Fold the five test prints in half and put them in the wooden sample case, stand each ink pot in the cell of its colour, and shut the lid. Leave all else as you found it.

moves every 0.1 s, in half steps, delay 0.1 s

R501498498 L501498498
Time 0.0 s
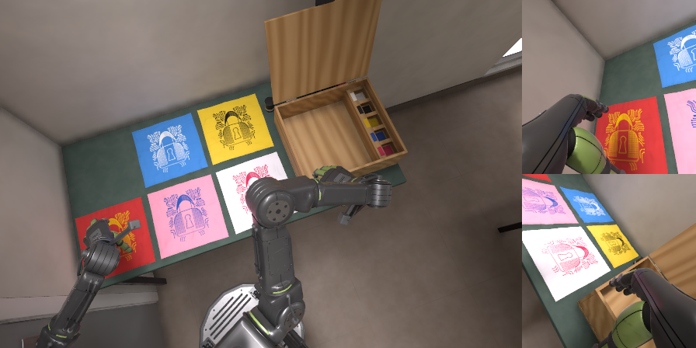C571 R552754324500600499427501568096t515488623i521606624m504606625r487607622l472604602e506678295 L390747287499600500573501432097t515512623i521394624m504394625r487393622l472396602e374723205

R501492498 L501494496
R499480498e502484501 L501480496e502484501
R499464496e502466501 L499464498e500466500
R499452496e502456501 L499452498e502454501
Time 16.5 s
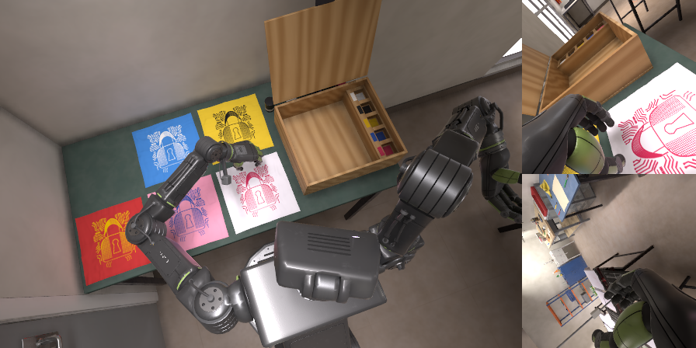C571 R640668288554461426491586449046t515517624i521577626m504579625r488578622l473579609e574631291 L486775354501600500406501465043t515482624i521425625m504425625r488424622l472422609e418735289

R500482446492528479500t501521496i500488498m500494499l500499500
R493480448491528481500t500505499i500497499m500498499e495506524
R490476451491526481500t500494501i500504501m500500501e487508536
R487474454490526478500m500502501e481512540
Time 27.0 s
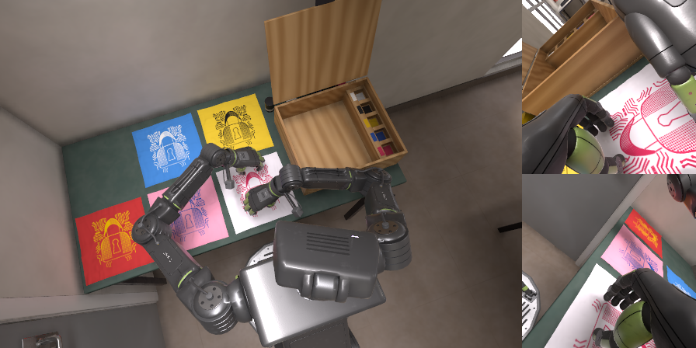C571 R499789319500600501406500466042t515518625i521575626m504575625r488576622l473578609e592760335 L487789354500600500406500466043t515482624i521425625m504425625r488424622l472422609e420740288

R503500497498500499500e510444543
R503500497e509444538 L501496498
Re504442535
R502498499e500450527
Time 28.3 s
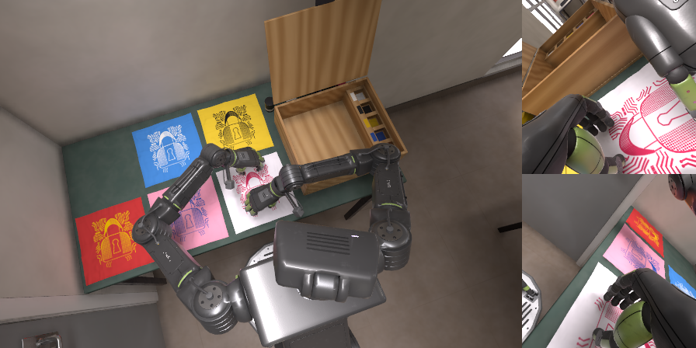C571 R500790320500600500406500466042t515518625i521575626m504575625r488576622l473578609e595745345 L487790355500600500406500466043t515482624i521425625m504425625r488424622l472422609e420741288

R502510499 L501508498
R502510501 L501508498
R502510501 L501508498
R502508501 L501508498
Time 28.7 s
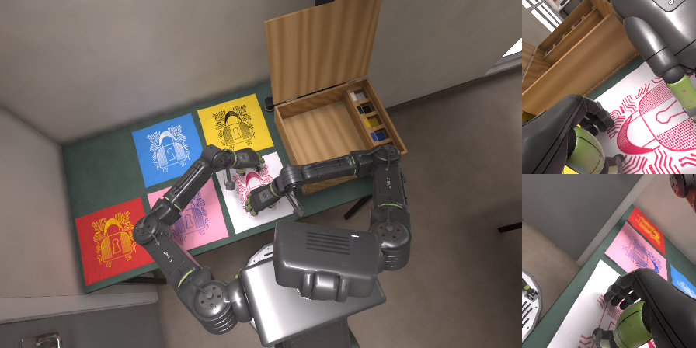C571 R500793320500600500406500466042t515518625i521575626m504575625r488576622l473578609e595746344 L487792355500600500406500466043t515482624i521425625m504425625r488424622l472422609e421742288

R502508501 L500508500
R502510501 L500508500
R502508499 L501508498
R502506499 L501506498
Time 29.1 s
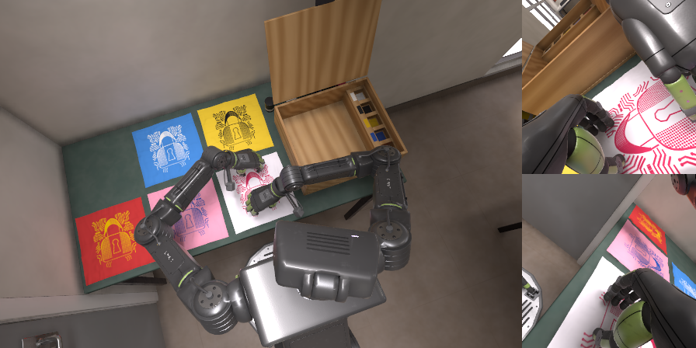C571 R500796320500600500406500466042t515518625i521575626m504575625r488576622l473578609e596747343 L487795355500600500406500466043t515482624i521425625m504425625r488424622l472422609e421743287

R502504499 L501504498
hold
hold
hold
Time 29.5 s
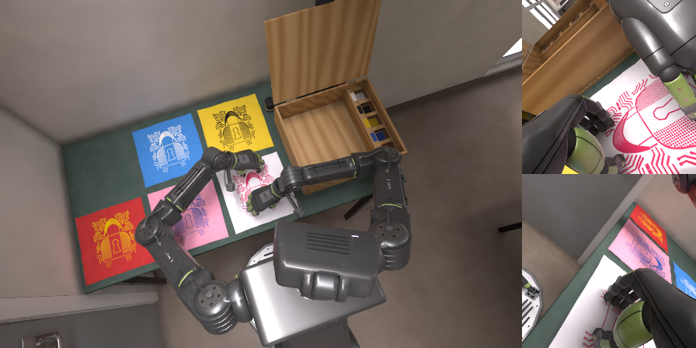C571 R501797320500600500406500466042t515518625i521575626m504575625r488576622l473578609e596747343 L487796355500600500406500466043t515482624i521425625m504425625r488424622l472422609e421743287

R500500500
R500502500 L501502498
R501504498 L501504498
R501504498 L501504498
R501504498 L501504498
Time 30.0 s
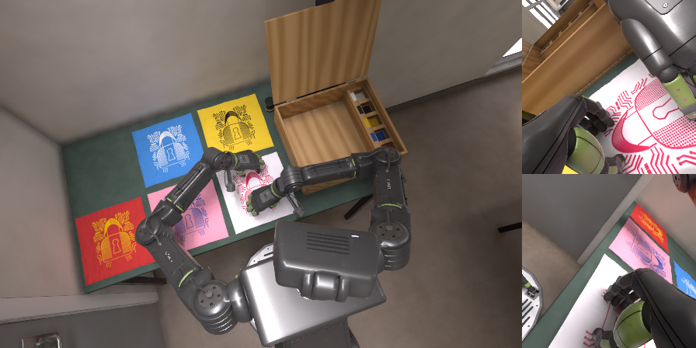C571 R501798321500600500406500466042t515518625i521575626m504575625r488576622l473578609e596748343 L487797355500600500406500466043t515482624i521425625m504425625r488424622l472422609e422744287

R501504498 L501506498
R501506498
Lt500499500
R500506500
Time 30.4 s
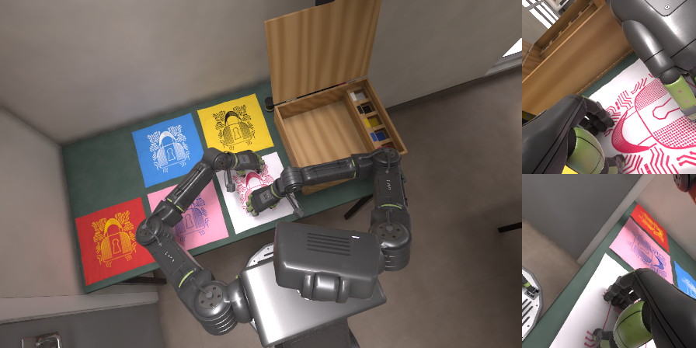C571 R501798321500600500406500466043t515518624i521575625m504575625r488576622l473578609e596748343 L487797355500600500406500466043t515482624i521425625m504425625r488424622l472422609e422744287

hold
Rt500501500
R502504499i500501500
L501504498i500499501
Rt500501500
Lt500498501
Li500498500
L501506498500500500500
Rt500505500i500495500m500495500r500495500l500495500 L501506498t500493500i500506500m500505500r500505500l500504500
L501504498i500506500
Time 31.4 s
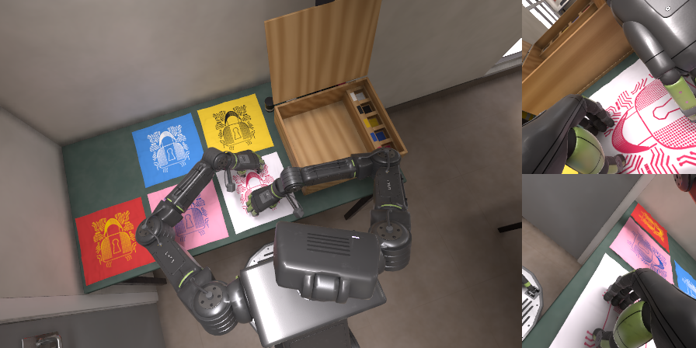C571 R501798321500600501406500466042t515518624i521575625m504575625r488576622l473578609e596748343 L487797355500600500406500466043t515482625i521424626m504425625r488424622l472422609e422744287

Ri500495500m500495500r500495500l500495500 Li500506500m500505500r500505500l500504500
Rt500506500i500494500m500494500r500495500l500495500 Lt500497499i500507499m500505500r500505500l500505500
Rt500501500i500495500m500494500r500495500l500495500 Li500507499m500505500r500505500l500505500
Ri500494500m500494500r500495500l500495500 Li500506500m500505500r500505500l500505500
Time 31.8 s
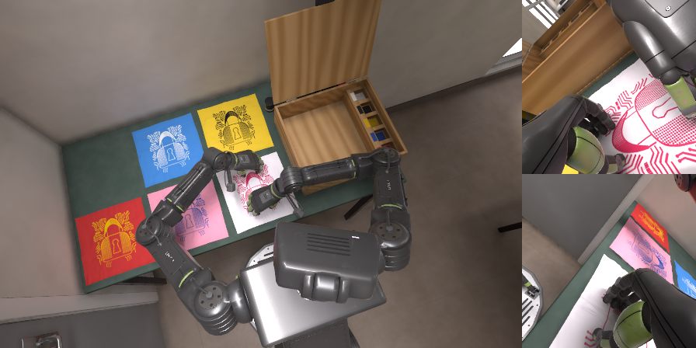C571 R501798321500600501406500466036t515518625i521569626m504569626r488569622l472571609e596748343 L487797355499600500406499466035t515481625i521432625m504431625r488431622l472428609e422744287

Ri500494500m500494500r500495500l500495500 L501504498i500505500m500505500r500505500l500505500
Ri500494500m500494500r500495500l500495500 Lt500498500i500504500m500505500r500505500l500506500
Ri500493499m500494499r500495500l500495500 Li500506500m500505500r500505500l500506500
Ri500492499m500493499r500494500l500495500 Li500506500m500505500r500505500l501506500
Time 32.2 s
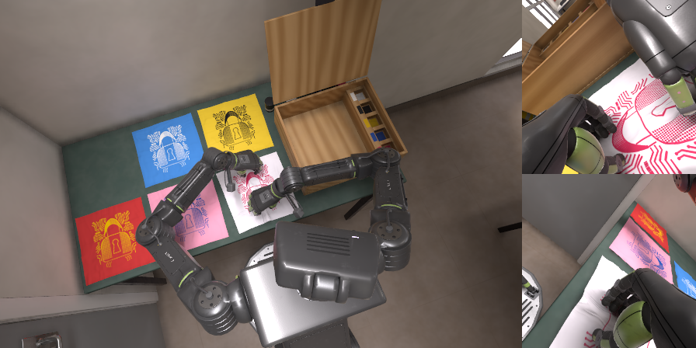C571 R500798320500600500406500466032t515517625i521565626m504563626r488563622l472565609e596748342 L487797355500600500406500466030t515482625i521437626m504438625r488437622l472435609e422744287

Ri500496499m500494500r500494500l500495500 L499506498i500507500m500505500r500505500l501506500
Ri500498499m500495500r500494500l500495500 Li500502499m500505500r500505500l500506500
Rm500495500r500494500l500495500 Lm500505500r500505500l500506500
Rm500494500r500494500l500495500 Lm500505500r500505500l500506500
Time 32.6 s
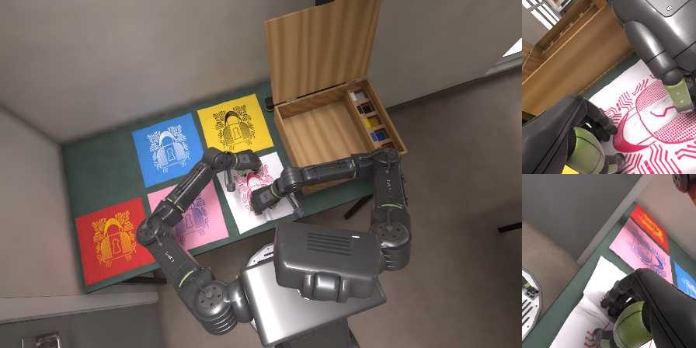C571 R501798321500600500406500466026t515518625i521562626m504556626r488557622l472559609e596748342 L487797355500600501406501466025t516480625i521439627m504443625r488442622l473442609e422744287

Rm500495500r500494500l500495500 Lm500505500r500505500l500506500
Rm500494500r500494500l500494500 Lm500505500r500506500l500506500
Rt501511499i500498500m500497499r500500499l500499500 Lm500505500r500506500
Rt502525494i499491497m500494496l501500500 Lt500494499i500503499m500501499r500502500l501499500
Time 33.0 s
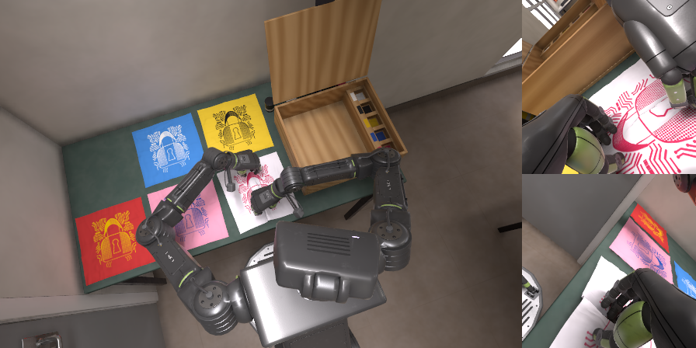C571 R500798320500600500406500466023t515518625i521561625m504552626r487549622l472552609e596748343 L487797355500600501406501466022t515480625i521438626m504449626r487449622l472450610e422744287

Rt503536488i499483494m501490494r500501500l501500500 Lt501481496i499510497m500504497
Rt504537486i499483493m501490495 Lt502468491i499515495m501507496l500498500
Rt502523490i499488495m501492497r500497500l500497500 Lt503461486i499518493m501509496
R501500498i499488495m501492497 Li499513495m501508497r500502500l500502500
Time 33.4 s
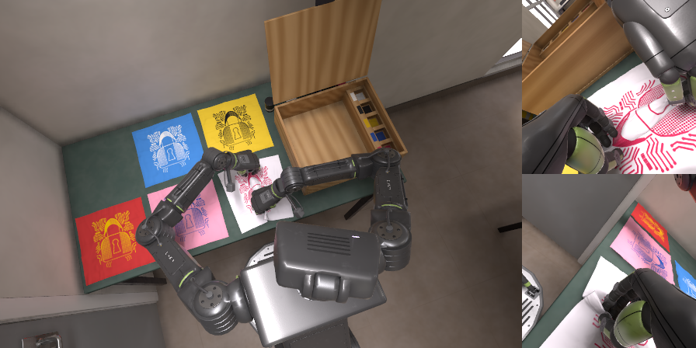C571 R501799321500600500406500466000t517538621i521553623m504547623r487550622l473552609e596748342 L486797355500600500406500466002t516466622i520447623m504453623r488451622l473448610e422744287

R501502498t502523490i500486495m501491497r500497500l500497500 Lt503476489i499513495m500508497l500503500
R501504498t502524489i500485494m500491496 L501502496i499514494m500509496
Rt502525489i500485494 L501504498t503475488i500515494
Rt502526488i499484493 Lt504473488i501516494
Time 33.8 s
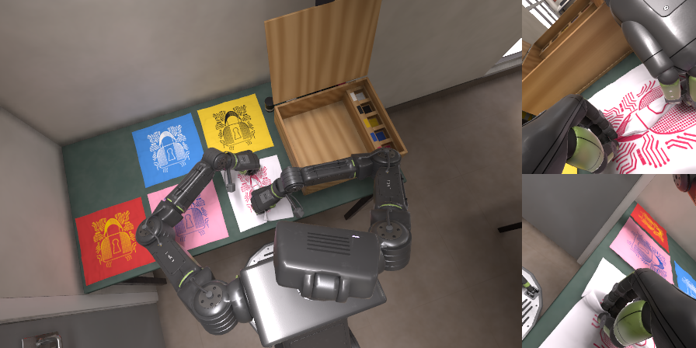C571 R500799321500600500406500466000t518539621i521553624m504545624r487547622l472549610e596748342 L487797354500600500406500466000t515462622i518448624m504456623r488452622l472451610e422744287

Rt502526488 Lm502506497
Rt501526488 Lt504472487i501517493
R504506493499498498500 L500506494t503472486
hold
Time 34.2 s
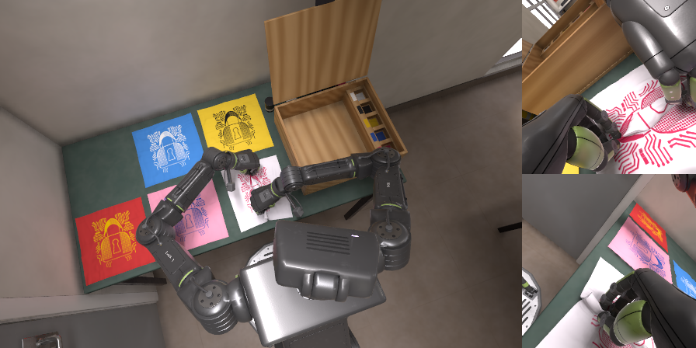C571 R500798321499600500406499466000t519540622i525552624m505544624r487547622l473549609e596748343 L487797355500600501406500466000t517461622i524451624m503457624r488453622l472451610e422744287

R504504493t501526487i494484493 Li496516492
Lt503472486
hold
Ri496483493 L498504499i498517492
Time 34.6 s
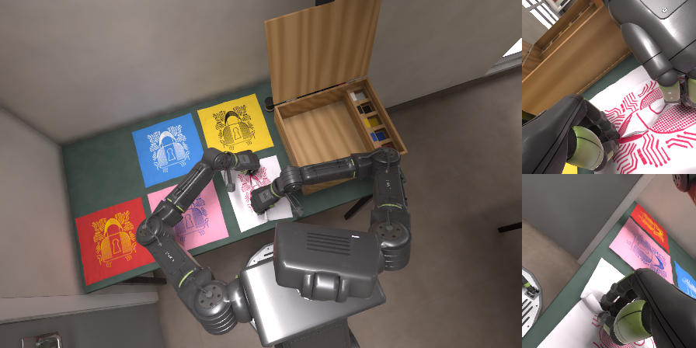C571 R500798321500600500406500466000t518540622i523552625m505544624r487547622l473549609e596748343 L487797355500600500406500466000t515460622i521450625m503456624r488453622l472451610e422744287

Ri496483492
Ri497482492 L500506500
Rt502527487 Li498518492
R502504499 L500504500
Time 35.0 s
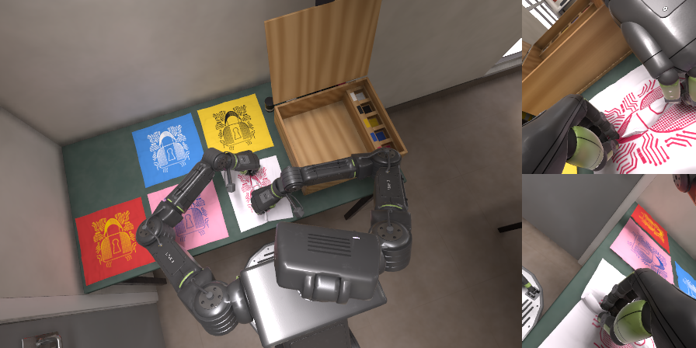C571 R500798321500600500406500466000t518540622i522552625m505544624r487547622l473549609e596748343 L487797354500600500406500466000t515460622i521450625m503456624r488453622l472451610e422744287

R502504499
Ri497481491 Lt504471485
L499504498
R501504498
Rt501527486
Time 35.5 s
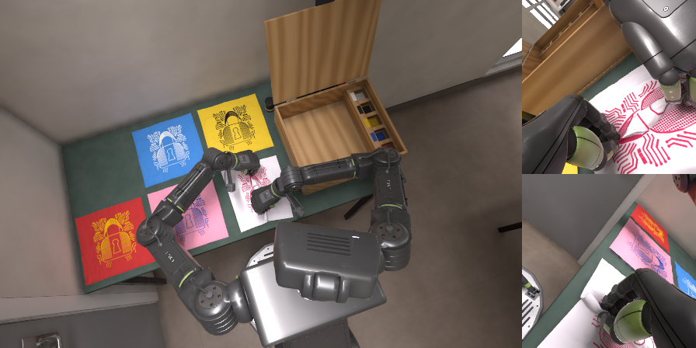C571 R501798321500600500406500466000t518540622i523553625m505545624r487547622l473549609e596748343 L487797355500600500406500466000t515460622i522451625m503456624r488453622l472451610e422744287

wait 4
L499506498
hold
hold
R501498496 L499500498
R503490497 L499494498
R501480498 L499484498
R501472498 L499472498
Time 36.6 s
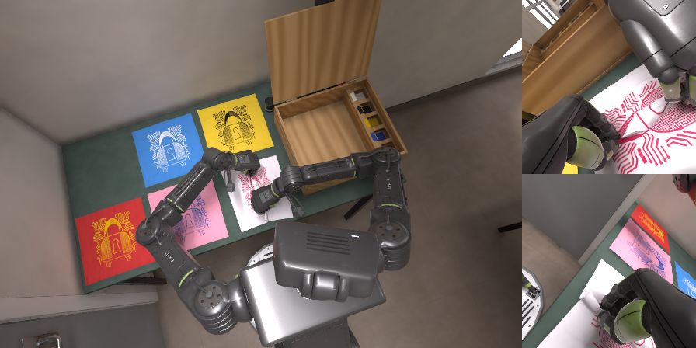C571 R501796321500600500406500466000t518540622i523553625m505545624r487547622l473549609e596747343 L487796355500600500406500466000t515460622i522451625m503456624r488453622l472451610e421743287

R501466496 L501464498
R503464497 L500462500
R502462499 L500460500
R502462499 L501460498
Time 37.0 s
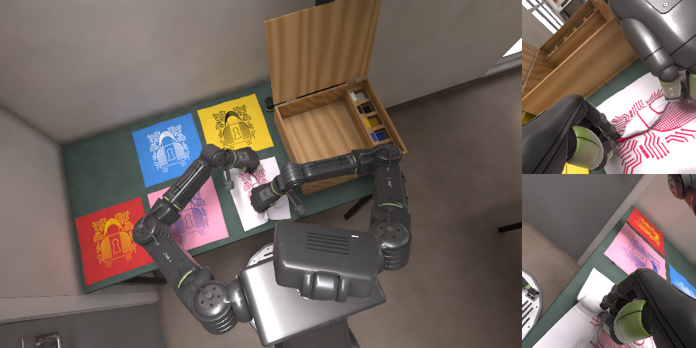C571 R501790320500600500406500466000t518540622i523553625m505545624r487547622l473549609e596745344 L487789355500600501406500466000t515460622i522451625m503456624r488453622l472451610e420741288

R501462498 L501460498
R501464498501500498500 L501460498
R501462498 L501462498
R501460498 L500462500
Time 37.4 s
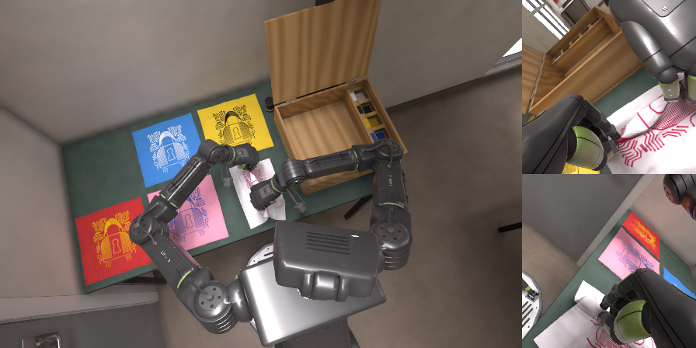C571 R501781321501600500406501466000t518540622i523553625m505545624r487547622l473549609e595740347 L487780355500600500406500466000t515460622i522451625m503456624r488453622l472451610e419737289

R501462498 L500462500
R501462498 L502462499
R501462498 L502460499
R502462499 L501460498
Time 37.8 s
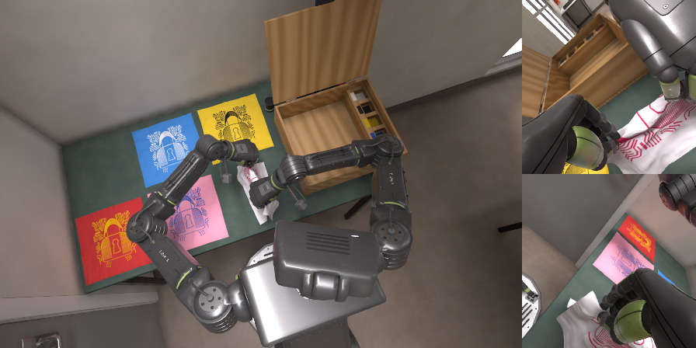C571 R501773321500600500406500466000t518540622i523553625m505545624r487547622l473549609e594737348 L487773355500600500406500466000t515460622i522451625m503456624r488453622l472451610e419734290

R502464499 L501462498
R501464498 L501464498e498478508
R501466498 L501466498
R501470498 L500468500
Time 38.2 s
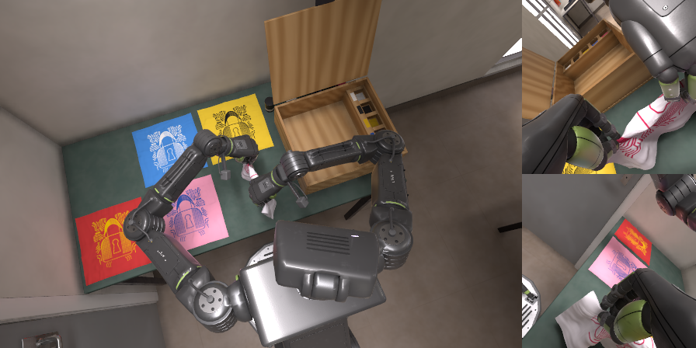C571 R501765321500600500406500466000t518540622i523553625m505545624r487547622l473549609e592732350 L487764355500600500406500466000t515460622i522451625m503456624r488453622l472451610e418729291

R501478496 L501476498
R501484498 L501484498
R501490498 L501492498
hold
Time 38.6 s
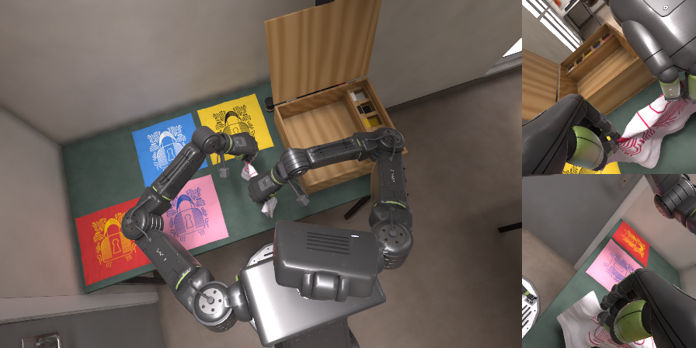C571 R501761321500600500406500466000t518540622i523553625m505545624r487547622l473549609e592730351 L487761355500600500406500466000t515460622i522451625m503456624r488453622l472451610e418728292

hold
hold
hold
hold
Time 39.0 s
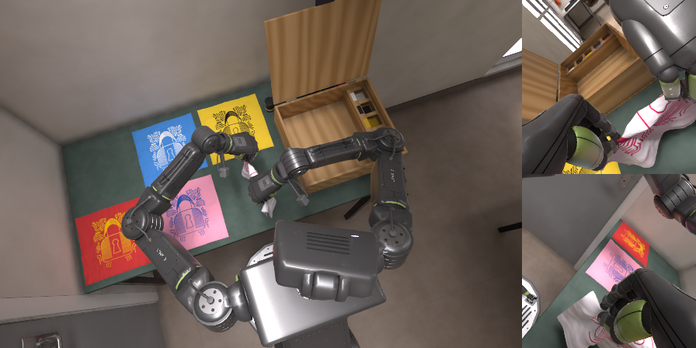C571 R501761321500600500406500466000t518540622i523553625m505545624r487547622l473549609e592730351 L487761355500600500406500466000t515460622i522451625m503456624r488453622l472451610e418728292

hold
hold
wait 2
R502492499 L501490498
R502484499 L501482498
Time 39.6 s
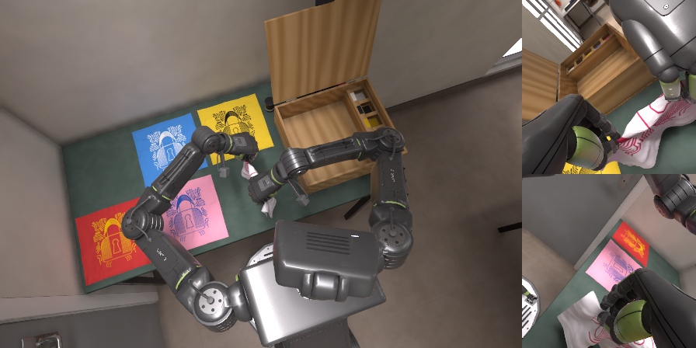C571 R501761321500600500406500466000t518540622i523553625m505545624r487547622l473549609e592730351 L487761355500600500406500466000t515460622i522451625m503456624r488453622l472451610e418728292

R501472498 L500470500
R501464498 L500464500
R501458496 L500456500
R501454496 L502452499
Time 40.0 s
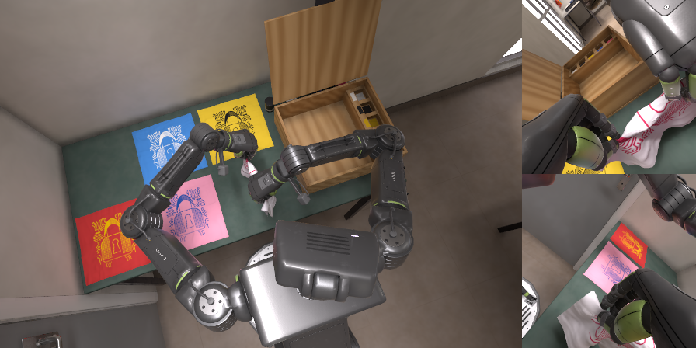C571 R501756321500600500406500466000t518540622i523553625m505545624r487547622l473549609e591728352 L487755355500600500406500466000t515460622i522451625m503456624r488453622l472451610e418725292

R501450498501500498500 L501448498
R502450499 L500450500
R501454498 L500454500
R501462498 L500462500
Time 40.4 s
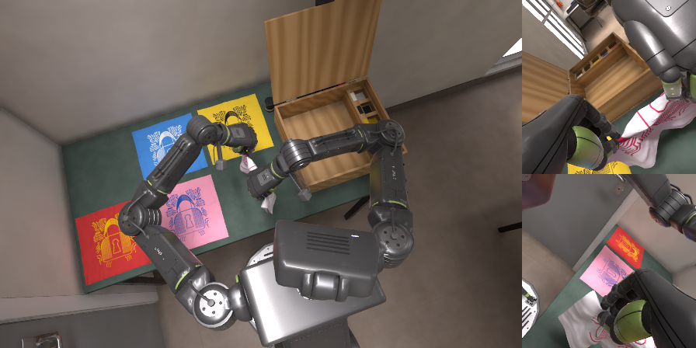C571 R501744320501600500406501465000t518540622i523553625m505545624r487547622l473549609e588720354 L487744355500600501406500466000t515460622i522451625m503456624r488453622l472451610e419719295

R501470498 L500470500
R501480496 L501478498
R501490496 L501488498
hold
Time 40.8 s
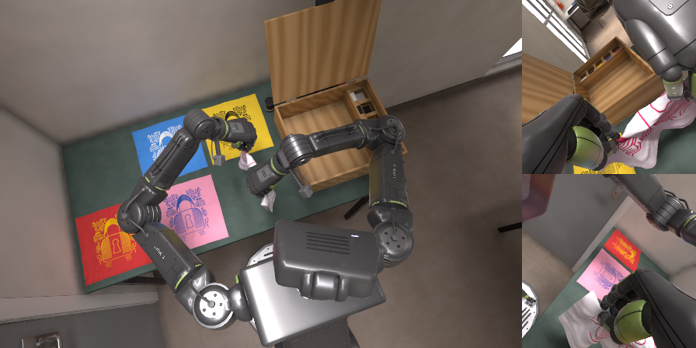C571 R501739320501600500406500466000t518540622i523553625m505545624r487547622l473549609e587718354 L487738355500600500406500466000t515460622i522451625m503456624r488453622l472451610e419717296

hold
hold
B500499500
B503494500
R502498499 B507483500
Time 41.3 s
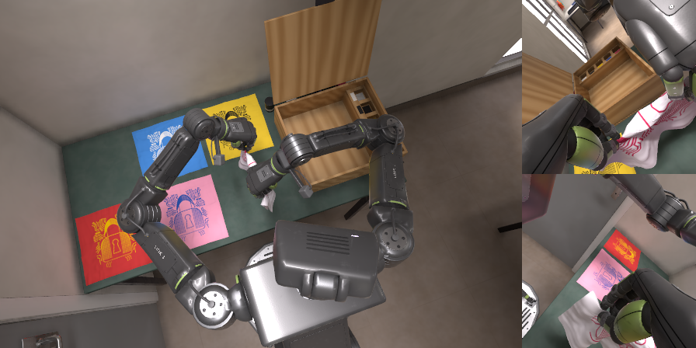C571 R501739320501600500406501465000t518540622i523553625m505545624r487547622l473549609e588718355 L487738355500600501406500466000t515460622i522451625m503456624r488453622l472451610e420717296

B511470500
B516459500
B520451500
B521445500
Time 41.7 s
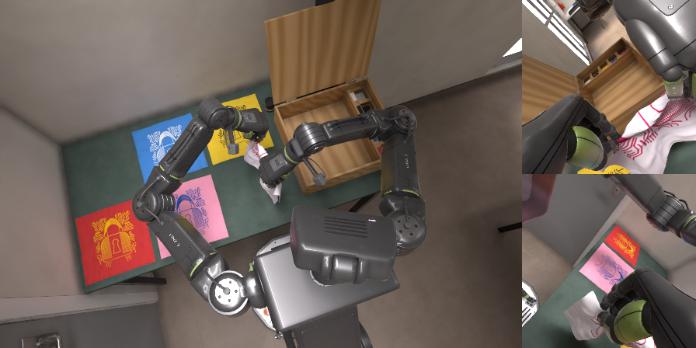C571 R515739333501600500406500465000t518540622i523553625m505545624r487547622l473549609e602718366 L501738367500600500406500466000t515460622i522451625m503456624r488453622l472451610e434717309

B522442500
B522443500
R498496493502500501500 B522446500
B519451500
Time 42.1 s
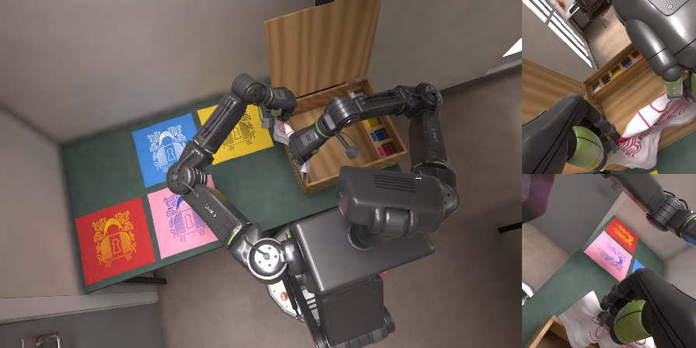C571 R533739348501600500406500466000t518540622i523553625m505545624r487547622l473549609e617718380 L519738383500600500406500466000t515460622i522451625m503456624r488453622l472451610e449717321

B516459500
B512469500
B508480500
hold
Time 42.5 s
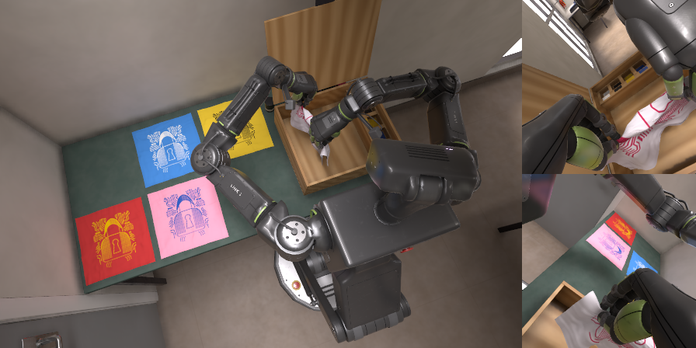C571 R548739361500600500406500465000t518540622i523553625m505545624r487547622l473549609e633717394 L534738395500600500406500466000t515460622i522451625m503456624r488453622l472451610e465717335

hold
hold
hold
hold
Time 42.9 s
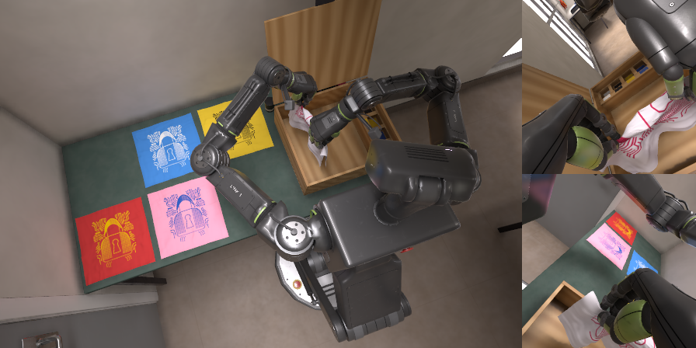C571 R546738359501600500406501465000t518540622i523553625m505545624r487547622l473549609e633717394 L532738394500600501406501466000t515460622i522451625m503456624r488453622l472451610e465717335

hold
R504500499
hold
hold
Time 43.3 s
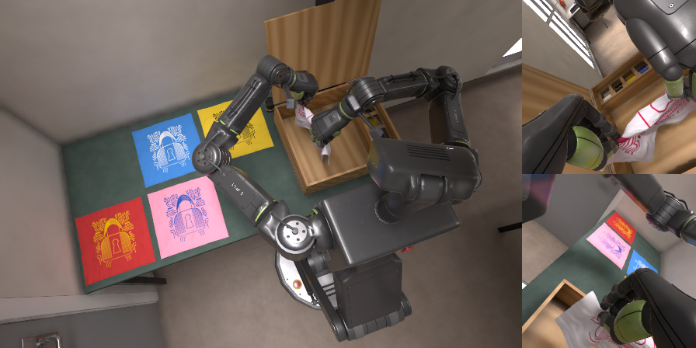C571 R547739360500600500406500466000t518540622i523553625m505545624r487547622l473549609e634718394 L533738395500600500406500466000t515460622i522451625m503456624r488453622l472451610e465717335

hold
hold
hold
hold
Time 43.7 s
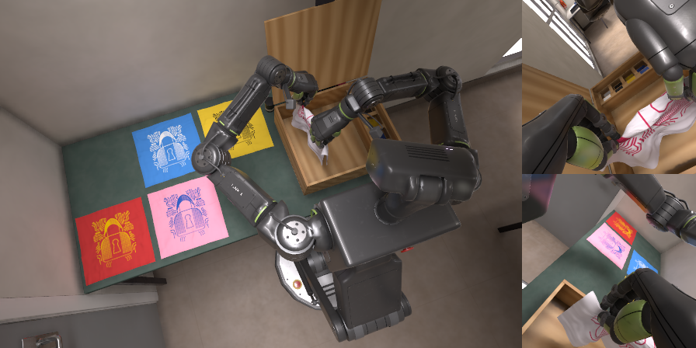C571 R547739360500600500406500466000t518540622i523553625m505545624r487547622l473549609e634718394 L533738395500600500406500466000t515460622i522451625m503456624r488453622l472451610e465717335

hold
hold
hold
hold
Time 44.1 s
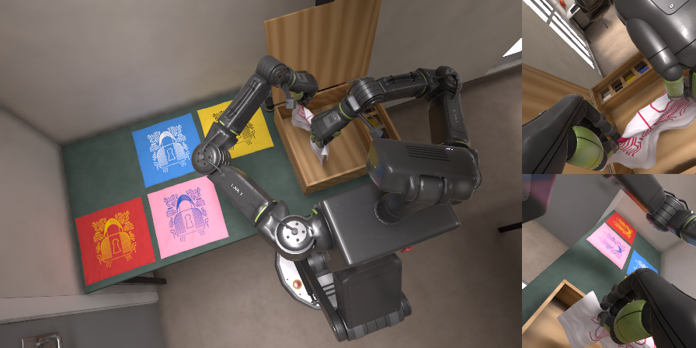C571 R547739360500600500406500466000t518540622i523553625m505545624r487547622l473549609e634718394 L533738395500600500406500466000t515460622i522451625m503456624r488453622l472451610e465717335

hold
hold
hold
hold
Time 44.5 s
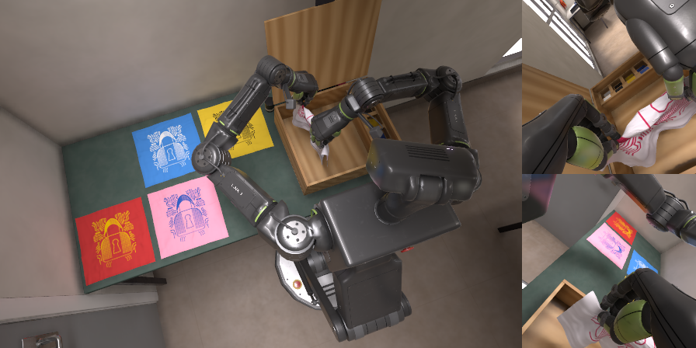C571 R547739360500600500406500466000t518540622i523553625m505545624r487547622l473549609e634718394 L533738395500600500406500466000t515460622i522451625m503456624r488453622l472451610e465717335

hold
hold
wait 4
R499504498 L499504498
R493510496 L495510496
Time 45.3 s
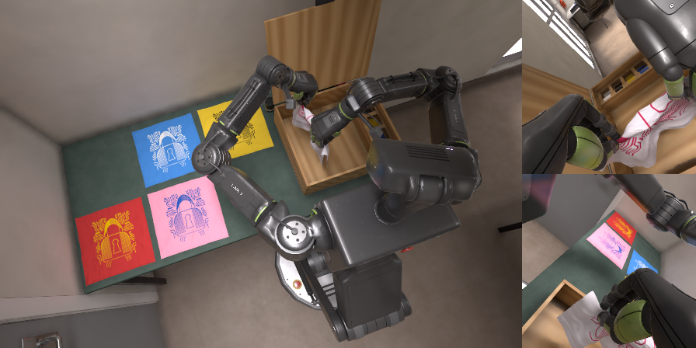C571 R547739360500600500406500466000t518540622i523553625m505545624r487547622l473549609e634718394 L533738395500600500406500466000t515460622i522451625m503456624r488453622l472451610e465717335

R489518495 L491518495
R485522493 L487524494
R483528493 L485530493
R484532491 L487534494
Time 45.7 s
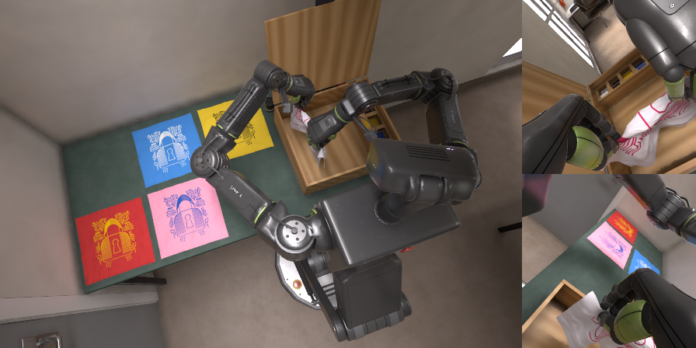C571 R544743359501600500406501466000t518540622i523553625m505545624r487547622l473549609e632720394 L531743394500600500406500466000t515460622i522451625m503456624r488453622l472451610e464719333

R488536492 L489536495
R491536495 L491538495
R495536496 L495536496
R499536498 L501536498
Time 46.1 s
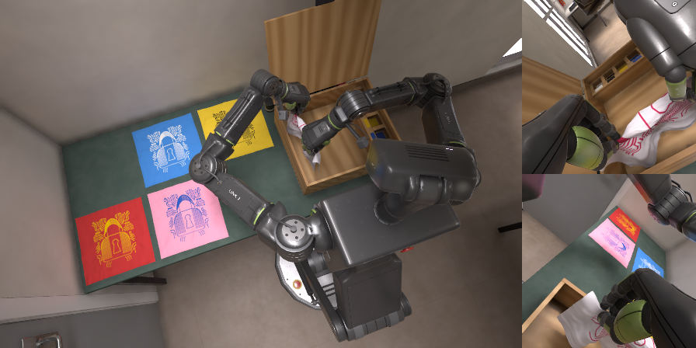C571 R541753358501600500406501466000t518540622i523553625m505545624r487547622l473549609e630726393 L528752393500600500406500466000t515460622i522451625m503456624r488453622l472451610e462725330

R501538498 L501538498
R501538498499500502500 L501540498
R503538497 L501540498
R502538499 L502538499
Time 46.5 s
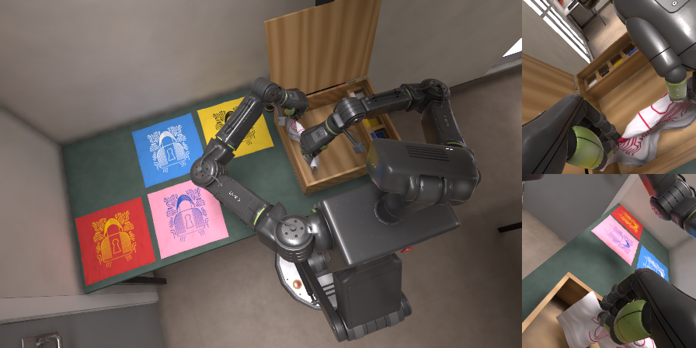C571 R541762358501600500406500466000t518540622i523553625m505545624r487547622l473549609e632731391 L528762393500600500406500466000t515460622i522451625m503456624r488453622l472451610e462730328

R502534499 L504534499
R508530500 L508530500
R518526503 L517526505e508508507
R527524506 L527524508
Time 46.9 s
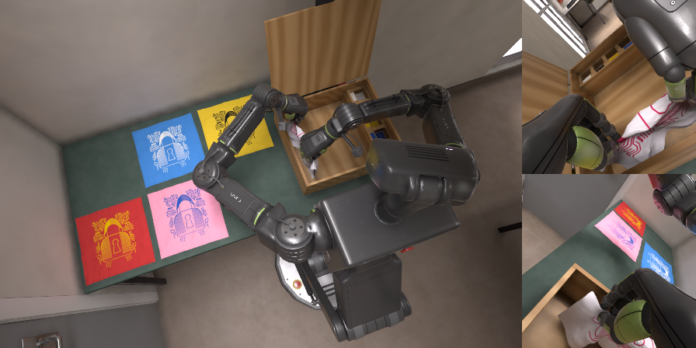C571 R543769359501600500406501466000t518540622i523553625m505545624r487547622l473549609e635735390 L530769394500600500406500466000t515460622i522451625m503456624r488453622l472451610e463733328

R534522510 L536522511
R538520512 L540522512
R538520512 L538518512
R534520510 L534518510
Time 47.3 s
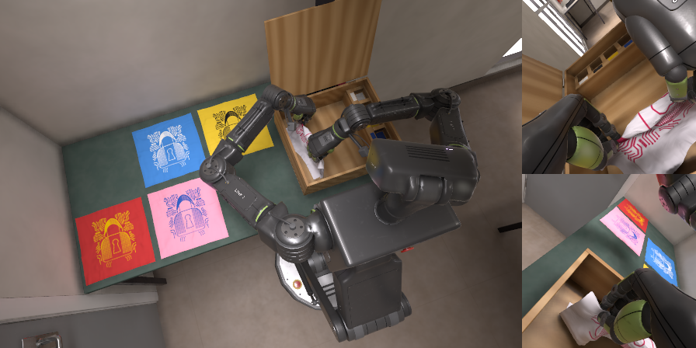C571 R551774362500600500406501466000t518540622i523553625m505545624r487547622l473549609e644737387 L538774397500600500406500466000t515460622i522451625m503456624r488453622l472451610e469735333

R533520510 L533520510
R533518510 L533520508
R533518508 L533518508
R531518509 L533516510
